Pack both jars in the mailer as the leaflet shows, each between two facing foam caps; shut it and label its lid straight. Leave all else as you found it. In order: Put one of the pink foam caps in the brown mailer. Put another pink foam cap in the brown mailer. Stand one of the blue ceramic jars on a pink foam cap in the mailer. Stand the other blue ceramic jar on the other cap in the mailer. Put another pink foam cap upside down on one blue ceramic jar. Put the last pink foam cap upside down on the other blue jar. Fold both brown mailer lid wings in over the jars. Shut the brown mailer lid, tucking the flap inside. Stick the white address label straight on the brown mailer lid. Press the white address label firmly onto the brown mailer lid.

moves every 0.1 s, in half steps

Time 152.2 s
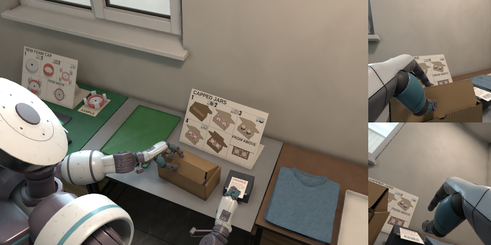C543 R548806467533544584532412534015t522533654i523583654m509555593e535766305 L490802510572570504454552428019t521469653i522414655m509446593e324785478

Li500504500
hold
L498500498498500502500i500504500
L494502496496500504500
L492502494494500504500i500505499
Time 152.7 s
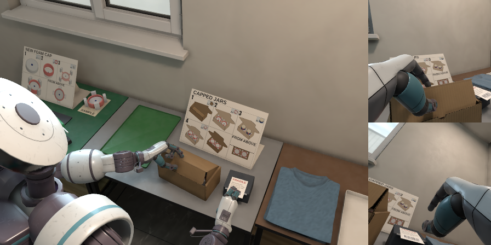C543 R548806466533544584532412534015t522533654i523583654m509555593e535766305 L490801510571571503453551428019t521469653i522413655m509446593e324784480

L492502494492498506500
L492502494490498508500e498478528
L494502496486500510500e500470536
L496506496484500510500t500503500i500502499
L498504494484500510500t500505500i499499499
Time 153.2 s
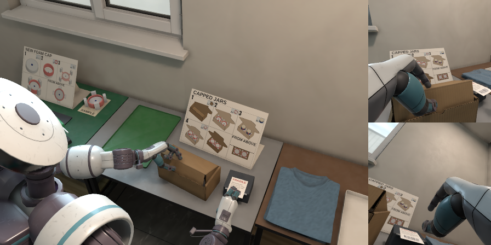C543 R548805467533544584532412534015t522533654i523583654m509555593e535766305 L488802508566575497450540423020t521470653i522414655m509446593e324779485

L496508492486502510500i499498499
L496506492488502510500
L494510492488500508500i500501499
L496512492490500508500
L496514492490500508500
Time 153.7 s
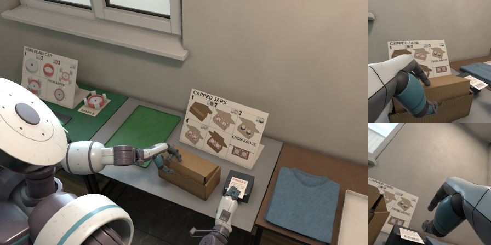C543 R548806467533544584532412534015t522533654i523583654m509555593e535766305 L487805506561579488448528420027t521474653i522408654m509446593e324776490

R500500500 L496516492490500506500i500504500
L496520492492500506500i500505500
L496520494494500504500
L496518494i500505500
L498518496498500502500
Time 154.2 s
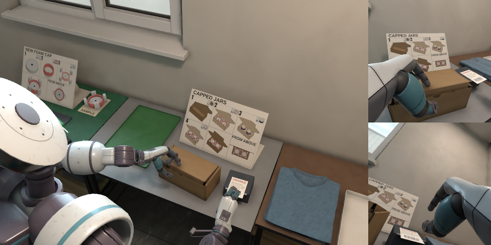C543 R548806466533544584532412534015t522533654i523583654m509555593e535766305 L486809504558580483447521418026t521474653i522409655m509446593e324776490

L498516496e500498502
L498516498
L498516498
L500514498
L500510500i500502499
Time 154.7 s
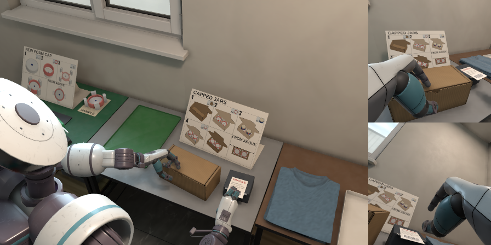C543 R548806466533544584532412534015t522533654i523583654m509555593e535766305 L485813504557580483447521418026t521474653i522411655m509446593e324776489

L500508500
L500508500
hold
L500494500i499500500
L500480498
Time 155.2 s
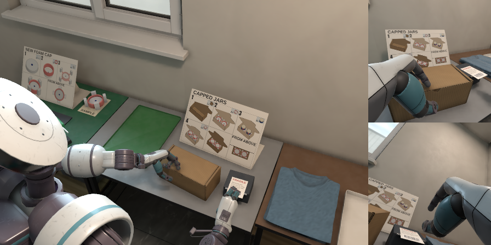C543 R548806466533544584532412534015t522533654i523583654m509555593e535766305 L485814504557580483447521418025t521474653i522412654m509446593e324777489

L500464500500502500500i499499501
L500454504500504502500i500498501
L502458510504514508500i500499500
L504470518506524516500
L504484532508536524500e521418580
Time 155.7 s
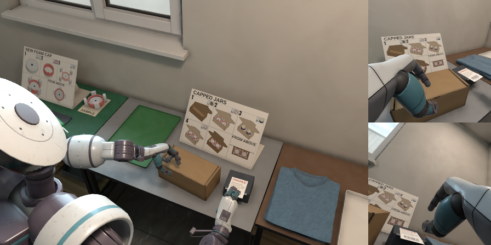C543 R548805466533544584532412534015t522533654i523583654m509555593e535766305 L485805505551584481439520423026t521474653i522410655m509446593e325768498

L503492548510544526500e529422574
L505490562512548520500e529438558
L505488572512546510500e525444548
L507484576518544500500
L509482574526542492500
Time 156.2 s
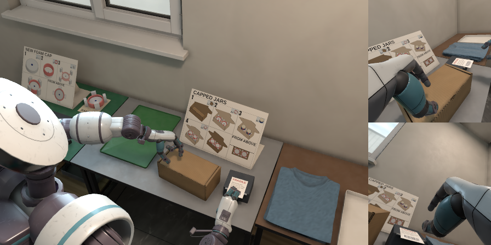C543 R548806467533544584532412534015t522533654i523583654m509555593e535766305 L486802520531592476413517455026t521474653i522410655m509446593e332752512

L511482566532540490500
L511486556536540492500
L511488546534538496500
L511492538530534500500
L510494530524528504500
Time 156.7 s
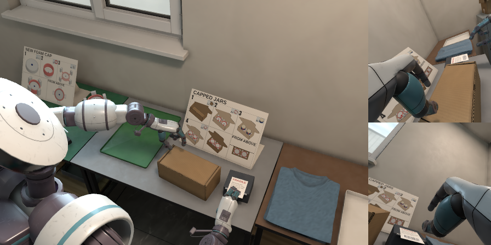C543 R548806466533544583532412534015t522533654i523583654m509555593e535766305 L489799534530595493405529493026t521474653i522410655m509446593e337744518

L508498524518520504500
L504498516510512502500
hold
hold
hold
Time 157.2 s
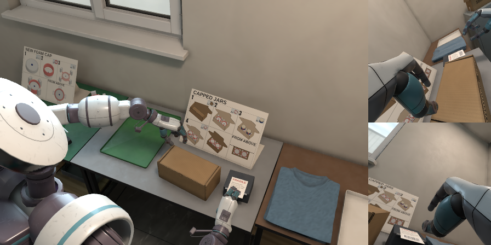C543 R548806466533544584532412534015t522533654i523583654m509555593e535766305 L490799538528596498404528505026t521474653i522410655m509446593e340743520

hold
R502516504
R504532508
R506550512
R506558516
R506564516500502500500
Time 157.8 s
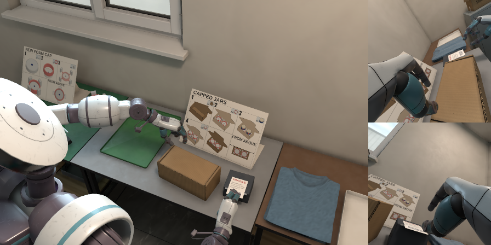C543 R549814469533544584532411534015t522533654i523583654m509555593e533770309 L490799538528596498404528505026t521474653i522410655m509446593e340743520

R506560516
R510542520
R512524524
R512512528
R512508528
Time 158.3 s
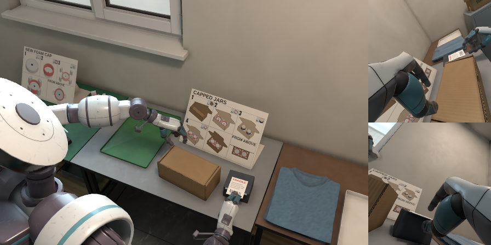C543 R551824474533543584532411533015t522533654i523583654m509555593e530776316 L490799538528596498404528505026t521474653i522410655m509446593e340743520

R510506528
R510504526
R506502516
hold
hold
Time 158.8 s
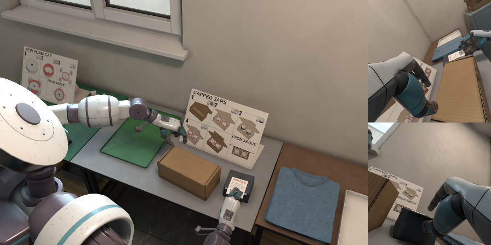C543 R553825480533544583532411534015t522533654i523583654m509555593e530778321 L490799538528596498404528505026t521474653i522410655m509446593e340743520

Rt500503500
Rt500506500i500497501
Rt500506500
Rt500506499i501496500
Rt500505500i501494500
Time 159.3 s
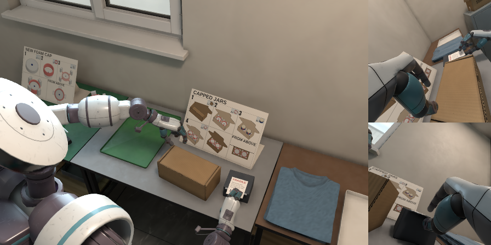C543 R553825479533544583532411534007t522540653i523580655m509555593e530778321 L490799538528596498404528505026t521474653i522410655m509446593e340743520

Rt500504500i501494500
Rt499504500i500494500
Rt499505500i500494500
Rt500505500i501494500
Rt500505500i501494500
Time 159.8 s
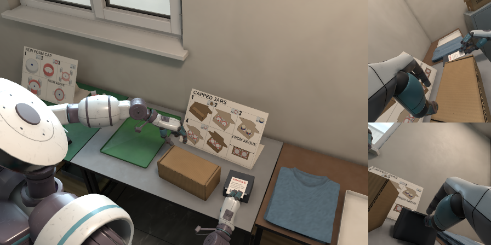C543 R553825479533544583532411534000t521547653i524571655m509555593e530778321 L490799538528596498404528505026t521474653i522410655m509446593e340743520

Rt500505500i501494500
R500490500t500503499i500496499m500500499
R500480500t501506497i501493497m500500496e510488496
R500474500t501509496i501491496
R500470498502500500500m500500496
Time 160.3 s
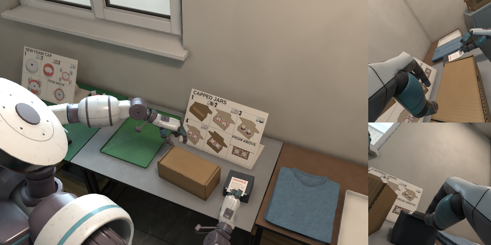C543 R553821480534544583532411534000t521550653i525566655m509555590e531777320 L490799538528596498404528505026t521474653i522410655m509446593e340742520

R496464492508500498500m500500496
R496458488514500496500m500500496
R494454488518500494500i501492497m500500496
R496452488518500494500m500500496
R494446488516500494500
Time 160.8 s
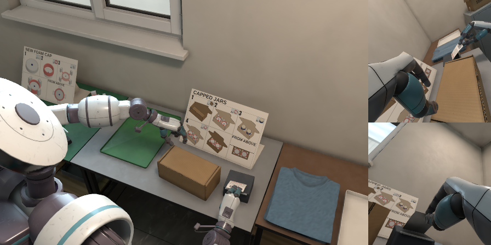C543 R552810477535533588529407524000t521551652i525566654m509555583e532775317 L490799538528596498404528505026t521474653i522410655m509446593e340743520

R496440488514500496500m500500496
R496446490512500496500
R496462492510500498500
R498480496506500498500m500501498
hold
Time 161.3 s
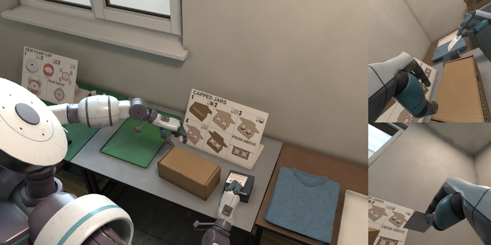C543 R551799475536524590527405515000t521551652i525566654m509555579e533773315 L490799538528596498404528505026t521474653i522410655m509446593e340743520

hold
hold
hold
Lt506498500i500495501m500500501
Lt536480497i499474499m499498518
Lt560455482i502444488m496462556
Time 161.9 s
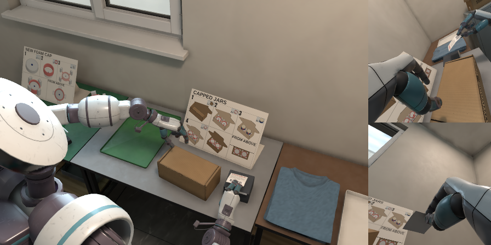C543 R551799475536524590526405515000t521551652i525566654m509556578e533773315 L490799538528596498404528505024t545464653i521392655m508446606e340743520

Lt557433462i511429471m497398551
Lt523425447i511448472m499377513
Lt492440455i510475483m501412480
L500500500t483467474i507489490m501465479
Lt490491495i503499500m500493494
